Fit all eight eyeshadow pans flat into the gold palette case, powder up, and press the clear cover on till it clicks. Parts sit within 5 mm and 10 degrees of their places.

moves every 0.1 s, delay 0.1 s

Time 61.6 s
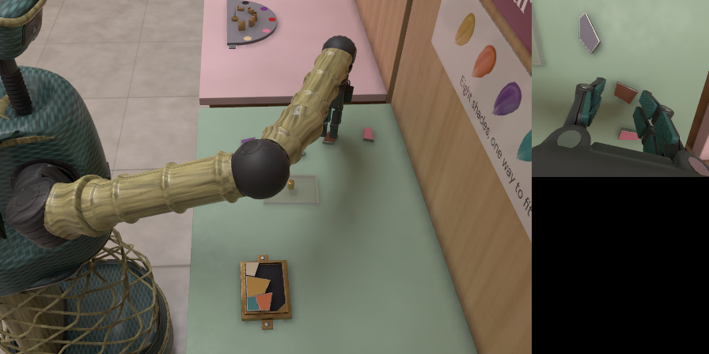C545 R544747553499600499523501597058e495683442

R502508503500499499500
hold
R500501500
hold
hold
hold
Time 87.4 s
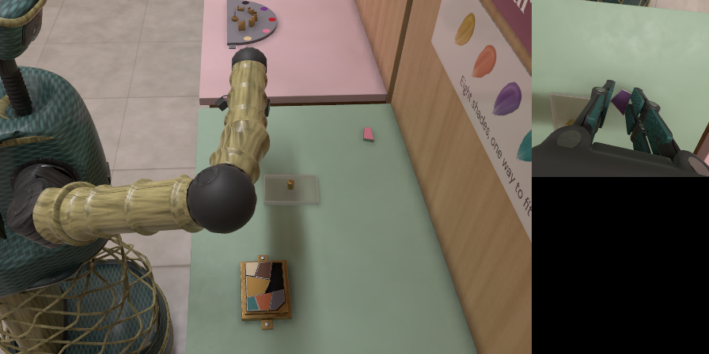C545 R489740523500600501532499595029e477669403

R508499444499542500500e472503452
R509500444499542500500e471505452
R509500444499543500500e470508453
R509500445499542500500e469510456
R509500445499542500500e468513457
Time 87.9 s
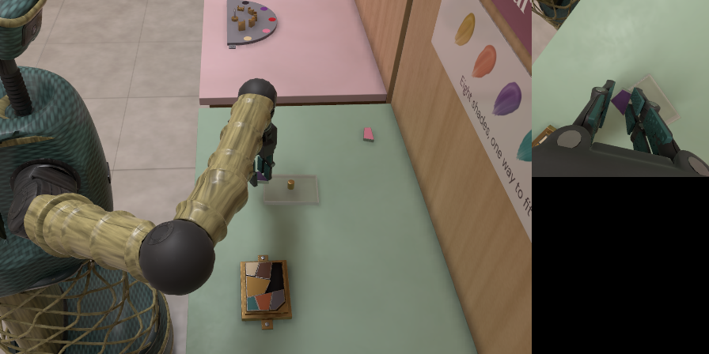C545 R494740495500600501587500549029e464672381

R509499444499542500500e469517459
R509499443499543500500e468520460
R509500444499543500500e469522464
R509500445499542500500e469524466
R508500444499542500500e470528468
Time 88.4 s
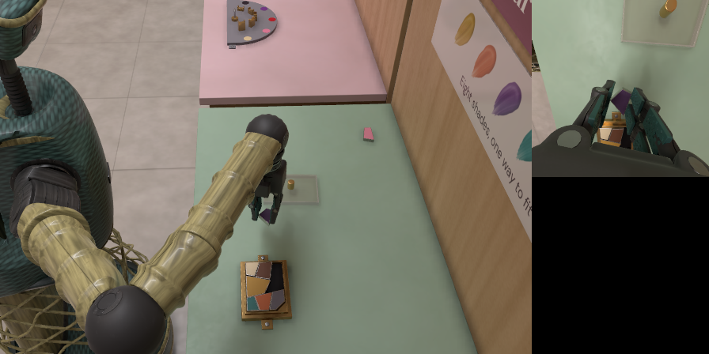C545 R499740464500600501595500470029e446683358

R509500443499543500500e471531470
R509501445499542500500e474532475
R509504450498539501500e478533478
R507508456498534501500e482530483
R506513467499525500500
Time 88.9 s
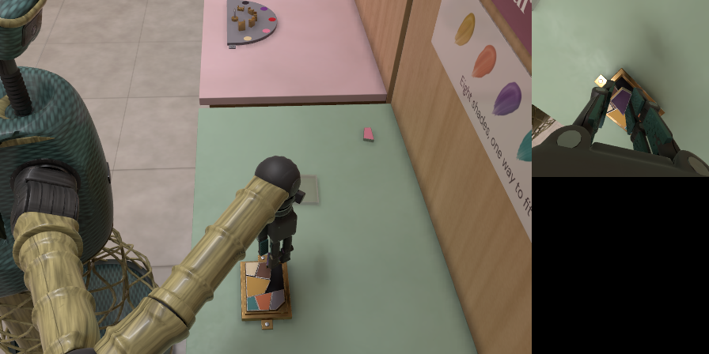C545 R504742432499600501541501409029e429704340

R504515478499516499500
R502512489499509500500
R501507497
R500503500
hold
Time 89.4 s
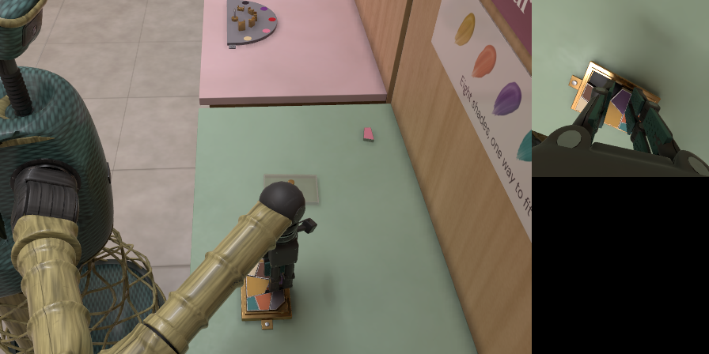C545 R506747426500600501526501404029e426710337

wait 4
R500500501
hold
hold
hold
R500501501
R500502502
R500504502
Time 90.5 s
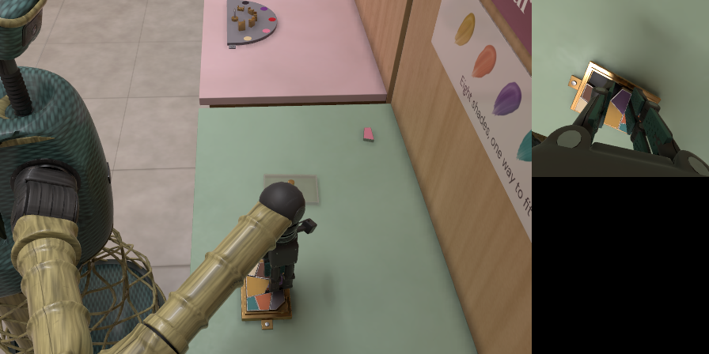C545 R506748426500600501527501404029e426710337

R499505501
R497503499
R496501497
R497501498
R499502500
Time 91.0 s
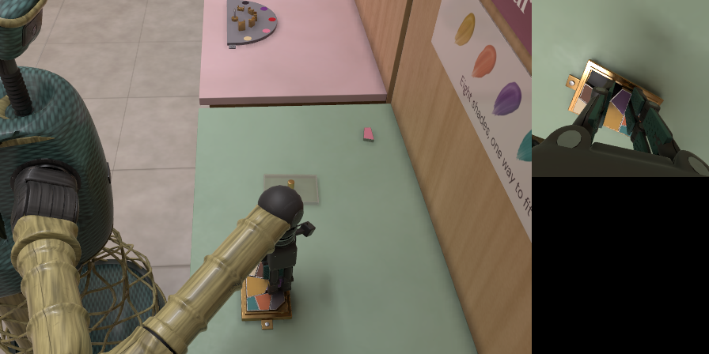C545 R505750425500600501527501404029e425712336

R500502501
hold
hold
hold
R500500501500500500534
hold
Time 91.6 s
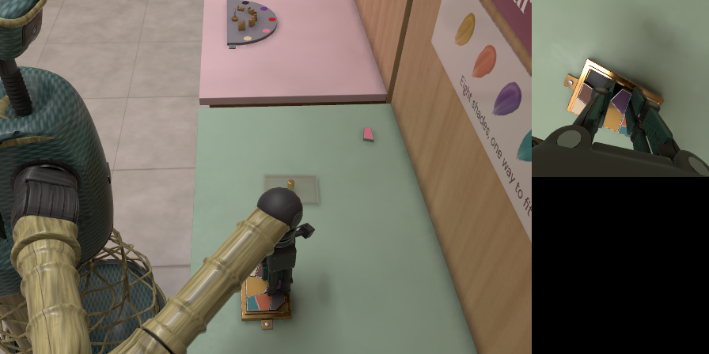C545 R505751425500600501527501404030e425713337

hold
hold
hold
hold
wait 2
R500494500
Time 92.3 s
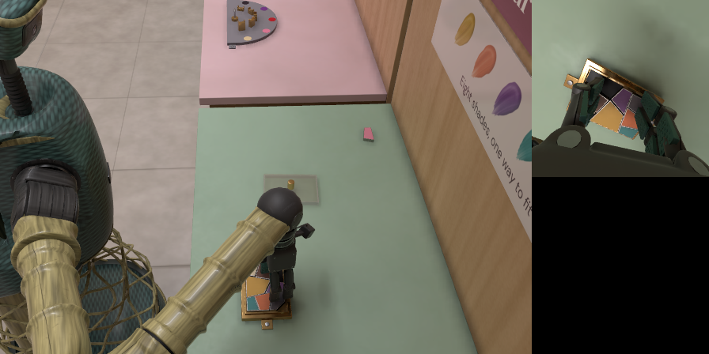C545 R505751425500600501527501404063e425712337

R500488501
R501481504
R503478508499501500500
R508481518499502500500
R515488529500503500500
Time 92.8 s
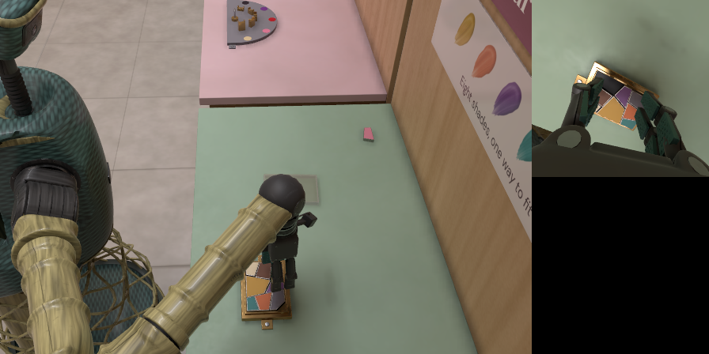C545 R507742429500600500525500403063e429704340

R521494541500504500500
R525498550500506499500e535456534
R528499555500506499500e539458540
R529500556501506500500e539461545
R529500557501506500500e538466548
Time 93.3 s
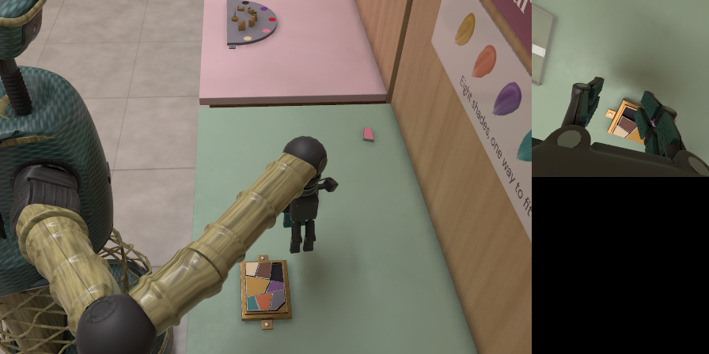C545 R519740453499600499517500401063e443684355

R529500557500506499500e537472549
R529499557500506499500e536476551
R529499557501506499500e534480552
R529500557501506499500e532484552
R529500556501506499500e530488554
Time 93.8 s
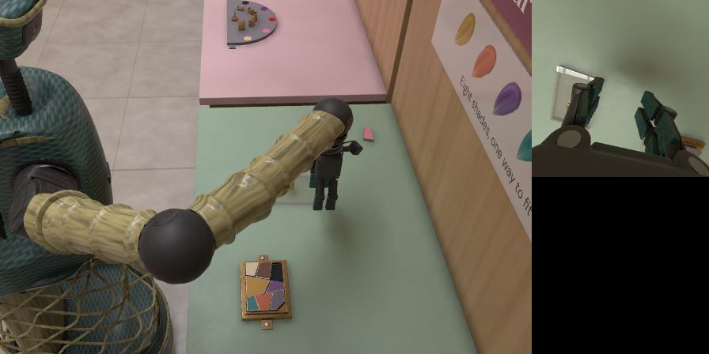C545 R536740487499600499504500400063e467667390

R529500557501506499500e528491555
R529499557501506499500e527495556
R529499557500506499500e525498557
R530500556500506499500e523501559
R530500556501506498500e520503559
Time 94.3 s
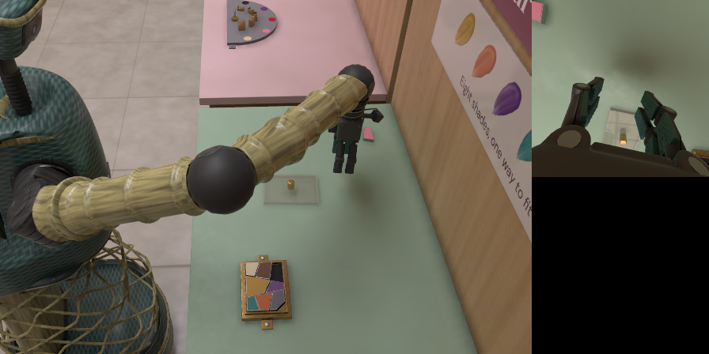C545 R550740516499600499494499400063e479664416

R529499557501506498500e519506560
R529500556500506499500e517510561
R529503555500506499500e515514562
R527509552501505499500e513518558
R523513544501505499500e511521551
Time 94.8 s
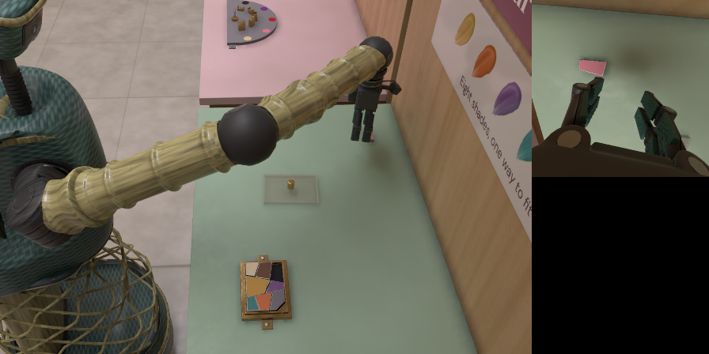C545 R565741547499600500483500402063e489669450

R517517532500504499500e508520538
R512519522
R507515511500501498500
R503509503
R500503499
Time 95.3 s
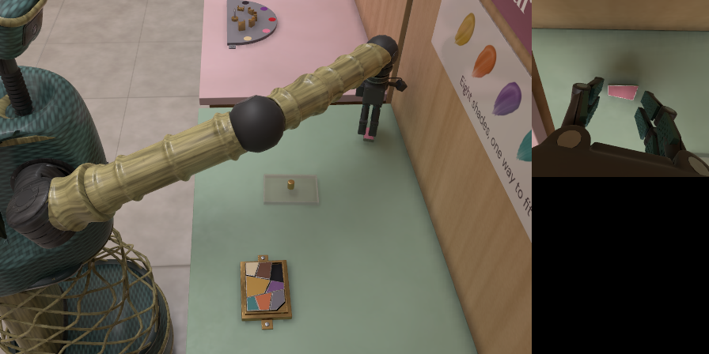C545 R572750560500600500478500402063e493678470

R500501499501500500500
R500500500
hold
hold
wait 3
R500504500
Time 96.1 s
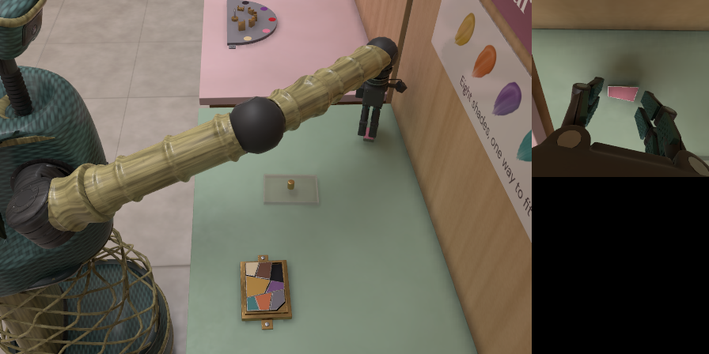C545 R572751560500600500478500402063e493679469

R500508500
R500510499
R500508499500501500500
R500506500
R500505501
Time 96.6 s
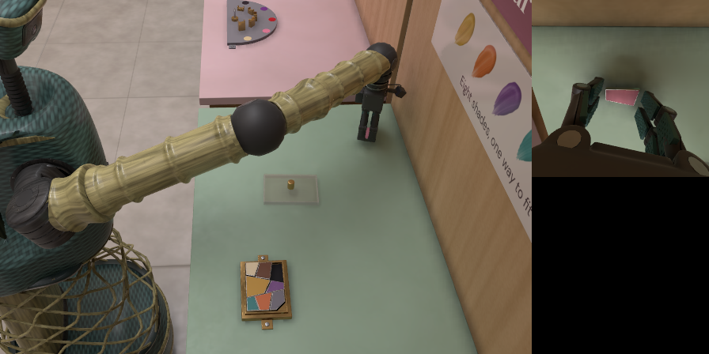C545 R572755560500600500477500403063e494680469

hold
R499501500
hold
hold
R500500500500500500485
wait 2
R500499500
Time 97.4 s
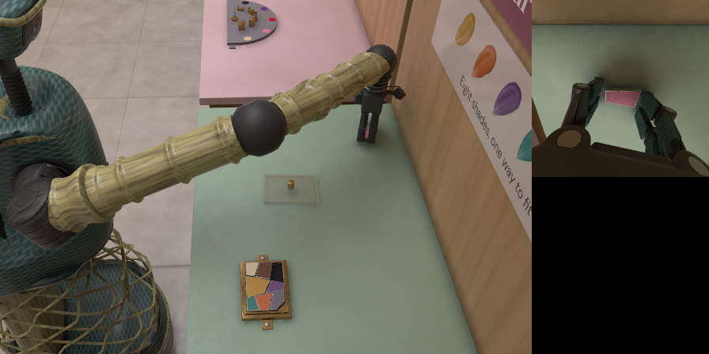C545 R572756560500600500477500403063e494680469

hold
hold
hold
hold
R500495500500500500493
R499488500500500500504
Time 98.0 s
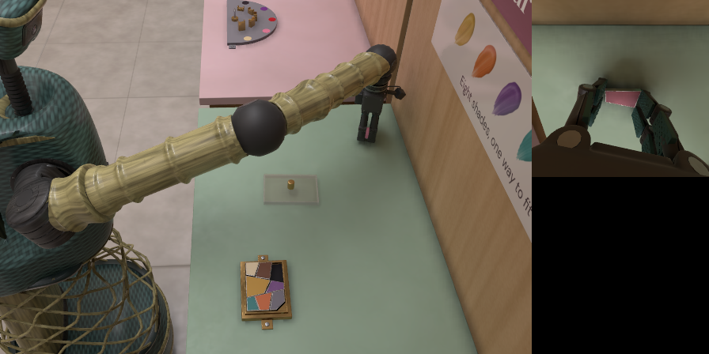C545 R572756560500600500477500403053e494680469

R498478498e497493497
R496471493e495488492
R491470483e493482481
R485474474e492479469
R479483463e490479455
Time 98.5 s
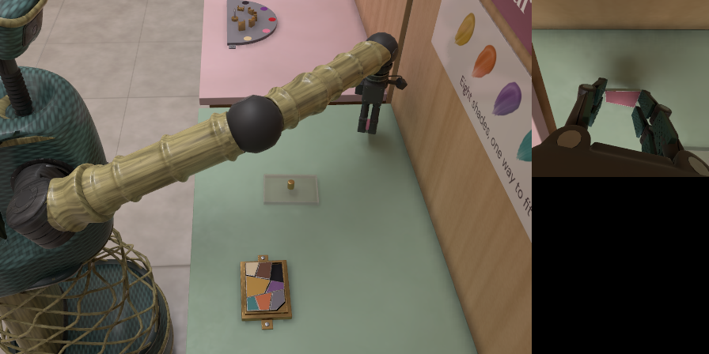C545 R569743555500600500477501403053e491672461

R475492454e488481446
R472498449e486484443
R471500448e485487442
R471500448e483490443
R471500447499499501500e481493444
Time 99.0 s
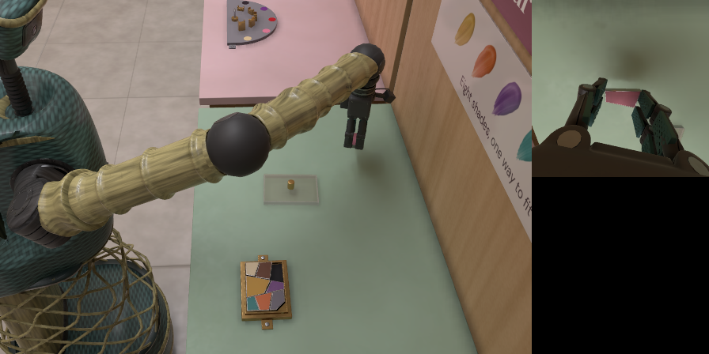C545 R555739529501600501477501403053e482663429

R471500447e479496446
R471501448e477498447
R471501448e476501448
R472500448e474504448
R471500447500500502500e473507448
